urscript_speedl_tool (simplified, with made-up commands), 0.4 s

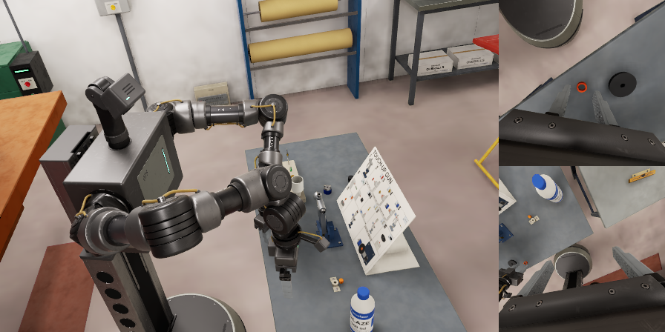R -6 892 714, 0 100 0, -17 0 -99, 110. L -64 1198 1136, 0 100 0, 66 0 75, 42. Base. Camera 1967, -7 61 79, 99 12 0

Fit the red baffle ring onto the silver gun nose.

right: speedl(in_tool([0.000, 0.000, 0.000, 0.00, 0.00, 0.00]), a=5)
right: rq_move(0)
left: speedl(in_tool([-0.001, 0.001, 0.049, 0.00, 0.00, 0.00]), a=5)
left: rq_move(159)
set_base([0.000, 0.000, 0.000])
